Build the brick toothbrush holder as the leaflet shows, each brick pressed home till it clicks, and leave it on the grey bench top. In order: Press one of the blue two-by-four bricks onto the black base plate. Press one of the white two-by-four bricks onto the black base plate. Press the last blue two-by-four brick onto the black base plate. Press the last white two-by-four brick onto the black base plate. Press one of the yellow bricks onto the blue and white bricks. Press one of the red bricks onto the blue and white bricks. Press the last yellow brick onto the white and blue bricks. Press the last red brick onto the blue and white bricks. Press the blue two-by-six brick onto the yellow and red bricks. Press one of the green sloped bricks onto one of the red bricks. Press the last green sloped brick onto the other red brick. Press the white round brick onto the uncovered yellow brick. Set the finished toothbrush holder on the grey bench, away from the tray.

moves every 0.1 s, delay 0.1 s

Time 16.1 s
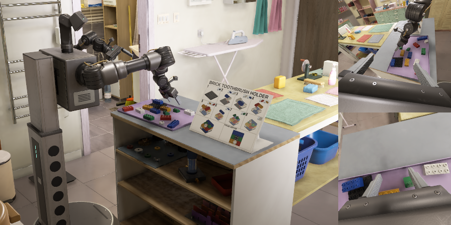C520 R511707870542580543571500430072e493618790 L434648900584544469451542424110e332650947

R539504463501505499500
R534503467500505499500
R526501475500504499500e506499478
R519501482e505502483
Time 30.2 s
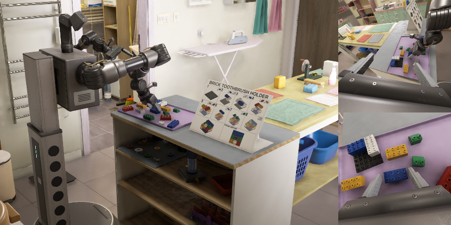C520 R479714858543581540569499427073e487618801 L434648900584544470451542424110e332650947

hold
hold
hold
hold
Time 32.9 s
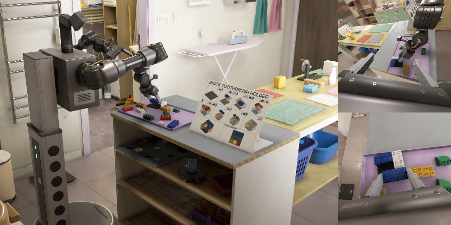C520 R478708880535581546580500440062e483616805 L434648900584544469451542424110e332650947

R501513500
R500510501
R500506501
hold
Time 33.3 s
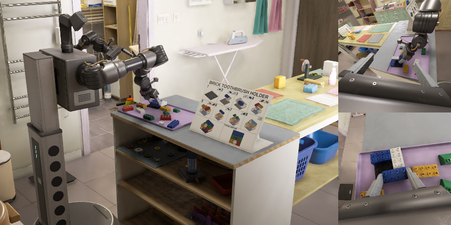C520 R478712881535581546580500440062e483620806 L434648900584544469451541424110e332650947

hold
hold
R500504500
R499508500500499501500
R500510499499499501500
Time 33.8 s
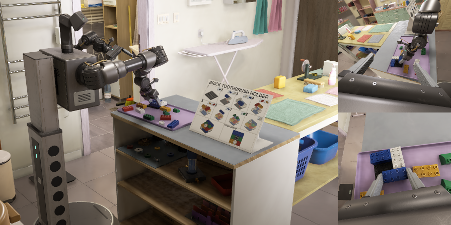C520 R478713881535581546580500440062e483621806 L434648900584544469451542424110e332650947

R500514499498500502500
R500516499497500503500e499507503
R500516499
hold
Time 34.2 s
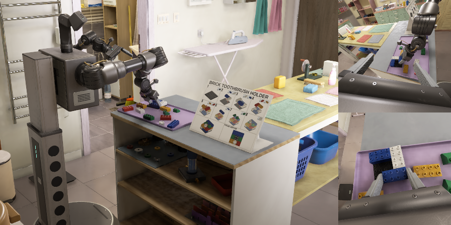C520 R478714881535581547580500440062e484622806 L433648899584544470451542424110e332650947

hold
hold
hold
R500511499498500502500
R500507499499500502500
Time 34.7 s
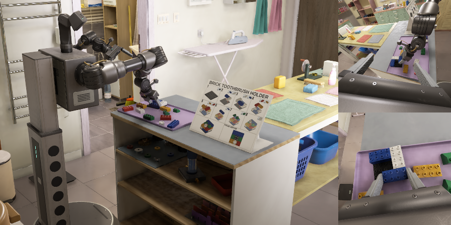C520 R478714881535581547580500440062e483622807 L433648899584544470451542424110e332650947

R500504499499500501500
R499501499500500501500
hold
hold
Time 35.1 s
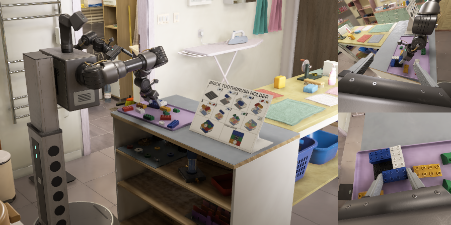C520 R478714881535581547580500440062e484622806 L434648900584544469451542424110e332650947

R500501500500500500500
hold
hold
R500501500500500500510
R500501500500500500507
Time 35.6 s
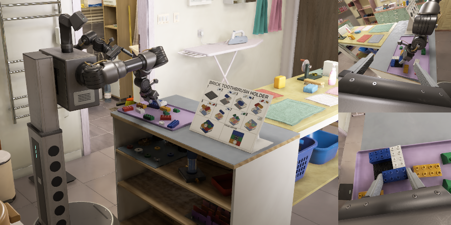C520 R478714880535581547580500440062e483622806 L434648900584544469451542424110e332650947

hold
R500500500
R500494500
R500485500
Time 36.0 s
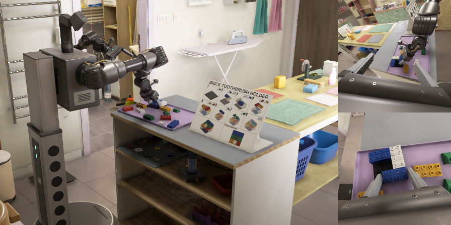C520 R478714880535581547580500440069e483622806 L434648900584544469451541424110e332650947

R498479498500495500500
R493479495500488500500
R488484490500480500500
R482493486500474501500e517494471
